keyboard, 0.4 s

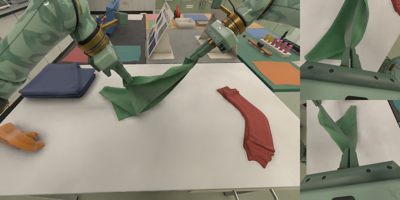R 161 224 411, -66 75 -1, -2 -1 100, 3. L -71 237 309, 43 89 17, 37 0 -93, 5. Base. Head 0 48. Camera 1271, 0 74 67, 100 0 0

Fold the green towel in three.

R> a11 r34 s3 i3 e1 j1 x3 L> a25 r39 w21 i4 e6 j1 x1
